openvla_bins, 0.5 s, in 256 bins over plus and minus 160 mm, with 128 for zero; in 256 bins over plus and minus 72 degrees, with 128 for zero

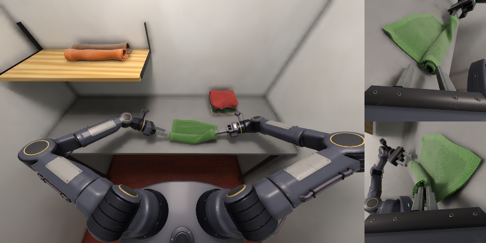R 197 64 716, -93 23 30, 35 27 90, 5. L -109 65 735, 85 33 42, 32 33 -89, 48. Base. Head 0 52. Camera 1468, 0 -61 -79

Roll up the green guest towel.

128 128 128 128 128 128 0 127 137 122 189 153 154 145 128 128 128 128 128
